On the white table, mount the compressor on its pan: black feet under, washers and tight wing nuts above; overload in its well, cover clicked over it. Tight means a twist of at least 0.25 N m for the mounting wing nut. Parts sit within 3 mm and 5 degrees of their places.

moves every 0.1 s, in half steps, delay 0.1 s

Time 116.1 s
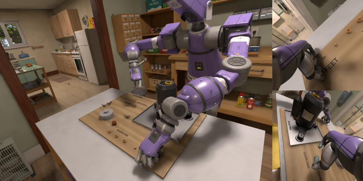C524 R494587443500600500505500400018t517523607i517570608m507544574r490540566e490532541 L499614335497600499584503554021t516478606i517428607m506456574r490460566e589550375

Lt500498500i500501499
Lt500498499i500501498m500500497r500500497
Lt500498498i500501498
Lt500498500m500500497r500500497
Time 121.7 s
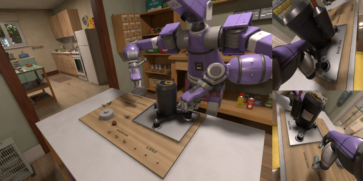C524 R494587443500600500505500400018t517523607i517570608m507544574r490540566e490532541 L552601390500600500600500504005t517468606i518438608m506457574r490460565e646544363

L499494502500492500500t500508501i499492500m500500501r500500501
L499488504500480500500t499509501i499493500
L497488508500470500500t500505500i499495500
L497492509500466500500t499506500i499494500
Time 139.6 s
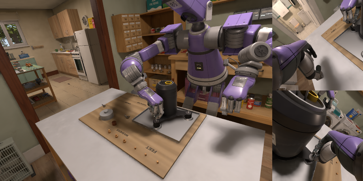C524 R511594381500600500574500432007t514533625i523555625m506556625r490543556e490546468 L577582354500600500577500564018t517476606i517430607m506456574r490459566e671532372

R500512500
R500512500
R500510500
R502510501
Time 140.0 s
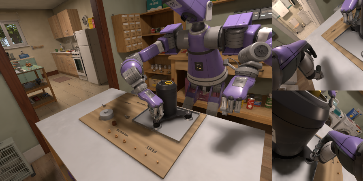C524 R511597381500600500574500432007t514533625i523555625m506556625r490543556e491547468 L577582354500600500577500564018t517476606i517430607m506456574r490459566e671532372

R502510501
R500510500
R500506500
hold
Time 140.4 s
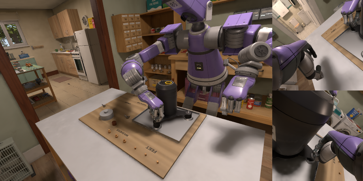C524 R511599381500600500574500432007t515533625i523555625m506556625r490543556e491548468 L577582354500600500577500564018t517476606i517430607m506456574r490459566e671532372

hold
R500500500t501508498i499496499m500496498
Rt500503499i500499499m500499499
Rt500499500i500501500m500501500
Rt500499500i500501500m500501500
Rt500498500i500502500m500502500
Rt500498500i500502500m500503500
Rt500495500i500507500m500507500r500499502
Rt500493500i500511500m500510500r500499505
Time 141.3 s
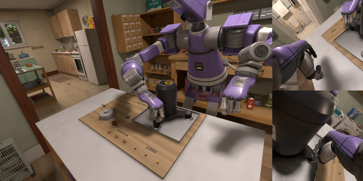C524 R511599381500600500574500432013t514530625i524558625m506559625r490543556e491549468 L577582354500600500577500564018t517476606i517430607m506456574r490459566e671532372

Rt501495500r500499505
Rr500499505
Rr500499505
Rr500499504
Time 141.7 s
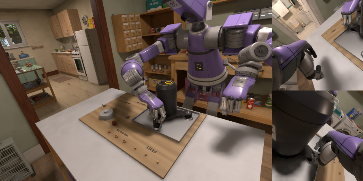C524 R511599381500600500574500432029t515524625i524568625m506568625r490542561e491549468 L577582354500600500577500564018t517476606i517430607m506456574r490459566e671532372

Rr500499503
hold
Rt500501500
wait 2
R497476501t500499500i500501500m501501500
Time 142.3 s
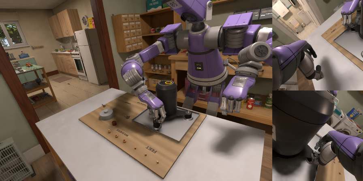C524 R511599381500600500574500432029t515525625i524568625m506569625r490540566e491549468 L577582354500600500577500564018t517476606i517430607m506456574r490459566e671532372

R492456505499504502500t500499500e488474510
R476460515499518502500e478474530
R459478525500530500500e475484551
R452494533501536498500e477494558
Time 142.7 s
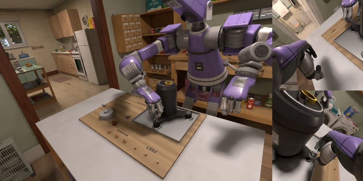C524 R508592383499600500568500426030t515524625i524569625m507570625r490540566e489545471 L577582354500600500577500564018t517476606i517430607m506456574r490459566e671532372

R447504534500538500500e479496558
R450512531500536500500e483498553
R450510531500538500500
R450508533500538500500
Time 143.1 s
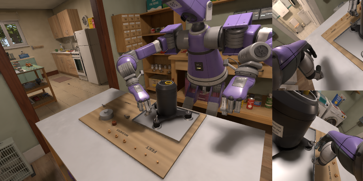C524 R497593390500600500545500411031t515524625i524569625m507570625r490540566e484544483 L577582354500600500577500564018t517476606i517430607m506456574r490459566e671532372

R450510533500536500500
R448510532500538500500
R448510532500538500500
R450510533500536500500
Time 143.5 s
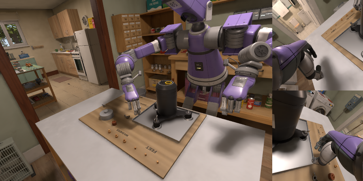C524 R486595397500600500519500402031t515524625i524569625m507570625r490540566e482543493 L577582354500600500577500564018t517476606i517430607m506456574r490459566e671532372

R450508533500538500500
R450508533499538502500
R453512530501534503500
R465522521502524501500e500498517
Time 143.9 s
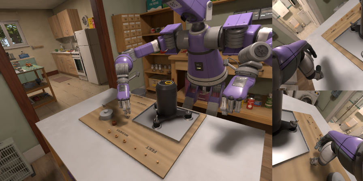C524 R475597404499600500491500400031t515524625i524569625m507570625r490540566e481543501 L577582354500600500577500564018t517476606i517430607m506456574r490459566e671532372

R478530513500516500500
R490520505500508500500
hold
R500500500
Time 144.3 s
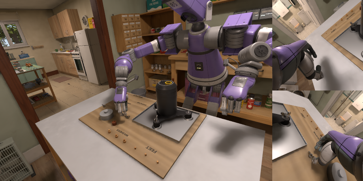C524 R471601406500600500481500402031t515524625i524569625m507570625r490540566e482544504 L577582354500600500577500564018t517476606i517430607m506456574r490459566e671532372

hold
R502502501
R508516501
R513532500
R509538499
R503534499498500499500
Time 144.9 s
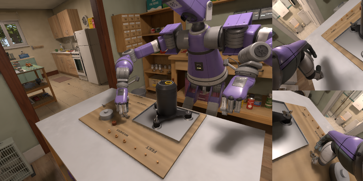C524 R473605407500600501481500402031t515524625i524569625m507570625r490540566e482545504 L577582354500600500577500564018t517476606i517430607m506456574r490459566e671532372

R500520500
hold
hold
Rt500504500i500497500m500497500
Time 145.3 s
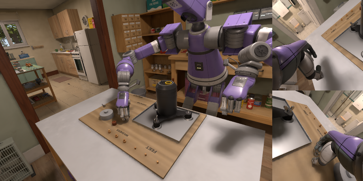C524 R473609406500600500481500402031t515524625i524569625m507570625r490540566e483547503 L577582354500600500577500564018t517476606i517430607m506456574r490459566e671532372

Rt500506500i500495500m500495500
Rt500507500i500495500
R500504500t500507499i500495500m500495500
Rt500507499i500495500m500495500
Rt500507499i500495500m500495500
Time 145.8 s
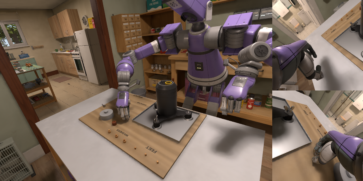C524 R473609407500600500481500402021t515528625i524564625m507564625r490540566e482547503 L577582354500600500577500564018t517476606i517430607m506456574r490459566e671532372

Ri500495500m500495500
Rt500505500i500495500m500495500
Rt500505500i500494500m500495500
Rt500501500i500494500m500494500
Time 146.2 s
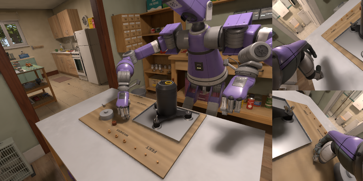C524 R473609407500600500481500402011t515532625i524558626m507558625r490540566e483547503 L577582354500600500577500564018t517476606i517430607m506456574r490459566e671532372

Rt501507498i499497499m499498499
Rt501513496i498496497m499496497r500500497
Rt502518494i498495497m499495496
Rr500500497
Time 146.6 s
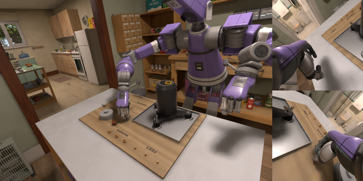C524 R473609406500600500481500402009t515532625i524556626m506556625r490540565e483547503 L577582354500600500577500564018t517476606i517430607m506456574r490459566e671532372

Ri499492497r500500497
Rm500494497
Rr500500497
hold
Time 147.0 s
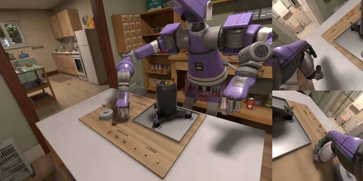C524 R473609406500600500481500402007t515534624i524556625m506556625r490540561e483547504 L577582354500600500577500564018t517476606i517430607m506456574r490459566e671532372

Rr500501497
R500498500
R502478501
R509456503500496500500t501513496i498493498m499495498r500501498
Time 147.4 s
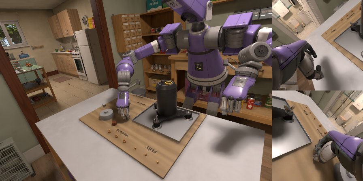C524 R473609407500600500481500402007t515534624i524556625m507556625r490541558e483547504 L577582354500600500577500564018t517476606i517430607m506456574r490459566e671532372

R541450515500486500500t501511497i498494498m499496499
R574458529500476500500r500501499
R593466536500470500500m500495498e498478535
R599472538500468500500t502513496i499493497m500494497r500501500
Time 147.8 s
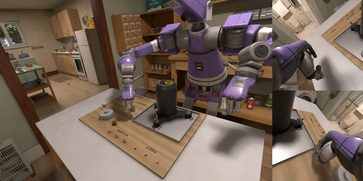C524 R484599411499600500493500400007t514534624i524556626m506557626r490542556e482544508 L577582354500600500577500564018t517476606i517430607m506456574r490459566e671532372

R601474539503466499500t502514496i499492497m500493497
R602474541503466499500t502515495
R599474538501468498500
R591480535501470498500i498492497
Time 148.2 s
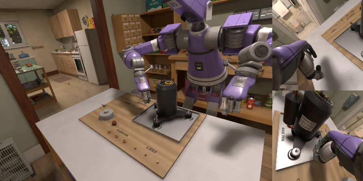C524 R505593419499600500517500401007t514534624i524556625m506556625r490543556e482541514 L577582354500600500577500564018t517476606i517430607m506456574r490459566e671532372

R567500527501478498500
R538518514501488498500
R515518505501494498500t502512496i498493497m500494497
Rt502510497i498494498m500495498
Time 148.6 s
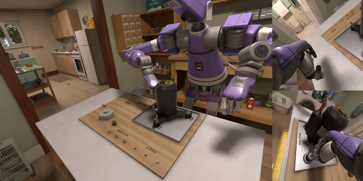C524 R517594424500600500530500405007t514534624i524556625m506556625r490543556e482541516 L577582354500600500577500564018t517476606i517430607m506456574r490459566e671532372

hold
hold
Rt502511497
R501504498
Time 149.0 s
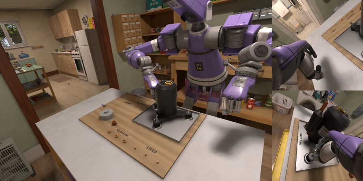C524 R517594424500600500531500405008t515534624i524556625m507556626r490543556e482542516 L577582354500600500577500564018t517476606i517430607m506456574r490459566e671532372

R501508496
R501510498
R500508500
R500508500
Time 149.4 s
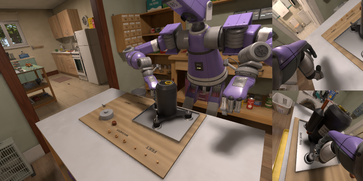C524 R517596423500600500530500405008t515534624i524556626m507556626r490543556e482542515 L577582354500600500577500564018t517476606i517430607m506456574r490459566e671532372

R500510500
R502510501
R502508501
R500508500
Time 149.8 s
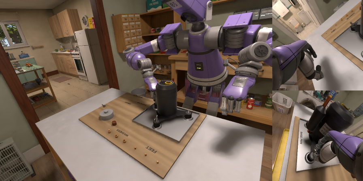C524 R517598423500600500530500405008t515534624i524556626m507556626r490543556e483543515 L577582354500600500577500564018t517476606i517430607m506456574r490459566e671532372

R500508500
hold
hold
hold
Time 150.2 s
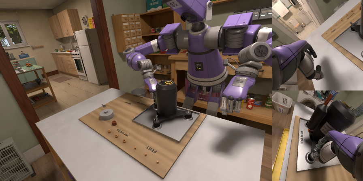C524 R517599423500600500530500405009t515532625i524557626m507557626r490543556e483544515 L577582354500600500577500564018t517476606i517430607m506456574r490459566e671532372

Rt501506499i499497499m500498499
Rt501500500i500499500m500499500
Rt500499500i500501500m500501500
Rt500499500i500502500m500502500
Rt500498500i500503500m500503500
Rt500497500i500503500m500503500
Rt500492500i500509500m500510500r500498504
Ri500509500m500510500r500499505
Rt500496500r500499505
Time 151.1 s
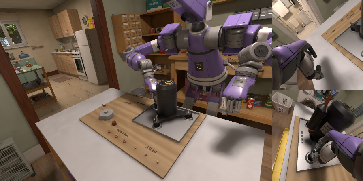C524 R517599423500600500530500405019t515528625i524562626m507562626r490543557e483544515 L577582354500600500577500564018t517476606i517430607m506456574r490459566e671532372

Rr500499505
Rr500499505
Rt500501500r500499504
hold
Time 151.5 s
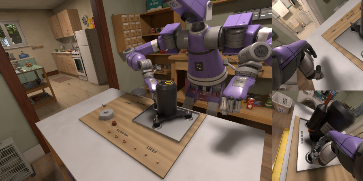C524 R517599423500600500530500405030t515524625i524568626m507569626r490541564e483544515 L577582354500600500577500564018t517476606i517430607m506456574r490459566e671532372

hold
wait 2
R497476501e497482501 L497500480
R491452507 L494500457
R470446525 L491500437
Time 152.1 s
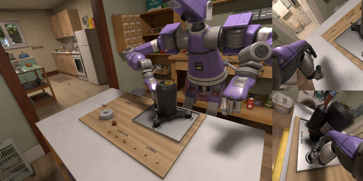C524 R517597424500600500530500405029t515525625i524569626m507569626r490540566e483543515 L576582353500600500577500564018t517476606i517430607m506456574r490459566e671532371

R450458544 L489502424
R447470547 L488500417
R462486535 L488500423
R478494520 L489500436
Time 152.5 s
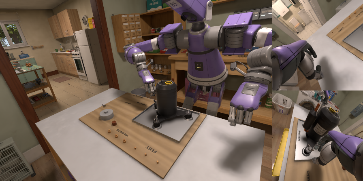C524 R509588431500600500530500405029t515525625i524569626m507569626r490540566e484536525 L574582338500600501577500564018t517476606i517430607m506456574r490459566e667533369

L493500455
L498498476498498499500
hold
hold
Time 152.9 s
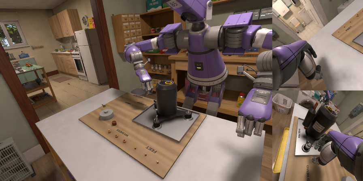C524 R506587433500600500530500405029t515525625i524569626m507569626r490540566e485535529 L573582327500600500577500564018t517476606i517430607m506456574r490459566e662535367

hold
Li500499501
Lt501502504i499496506m500500504
Lt501511514i500485515m499496522
Lt501524518i501473516m499474543
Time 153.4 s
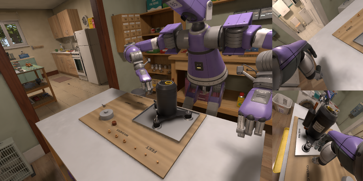C524 R506587433500600500530500405029t515525625i524569626m507569626r490540566e485535529 L573582327500600500577500564019t517477607i517429609m506457575r490459566e662535367

Lt498530512i506472509m500448544
Lt499524503i506482502m501445526
Lt498512498i505493499m501465506
Lt499505499i503498500m501483500
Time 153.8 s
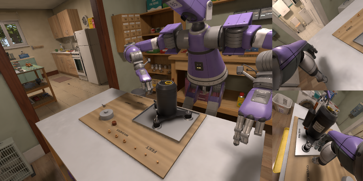C524 R506587433500600500530500405029t515525625i524569626m507569626r490540566e485535529 L573582327500600500577500564089t516507624i521397625m506410626r490459566e662535367

Li501499500
Lm500497500
B500498498
B501494491
